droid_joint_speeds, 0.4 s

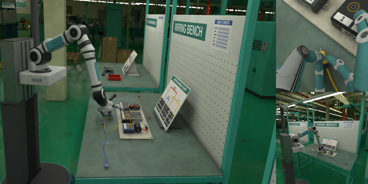R joints 17 53 110 73 45 11, 554 29 848, 20 65 -73, 1 -75 -66, 5, tips 0 -4 138, 92 -30 144, 12 11 144, -11 4 141, -92 -30 143. Torso joints 763. Base. Camera 895 -1758 1531, -8 96 -27, 99 10 6

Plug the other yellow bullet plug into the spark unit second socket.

[0.00, -0.23, 0.11, -0.11, 0.04, 0.16, 1.00, 0.000, 0.000, 0.000, 0.000, 0.000, 0.000, -0.005, 0.000, -0.001, 0.005, -0.004, -0.004, 0.000, 0.000, 0.000, 0.000, 0.000, 0.000, 0.000]
